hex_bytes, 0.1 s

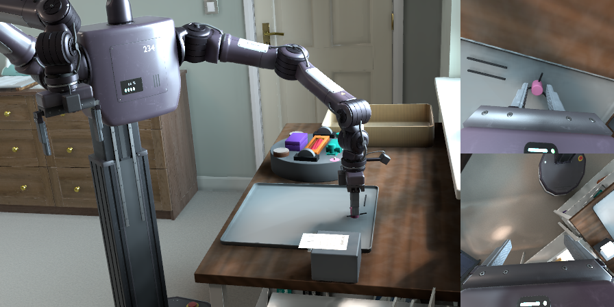R -380 378 1243, 0 100 0, 81 0 59, 110. L 297 745 1569, 0 100 0, -10 0 -99, 37. Base. Camera 778, -3 33 94, 100 9 0

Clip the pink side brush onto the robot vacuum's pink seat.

800800800800800800000800800800800800800FFF800800800
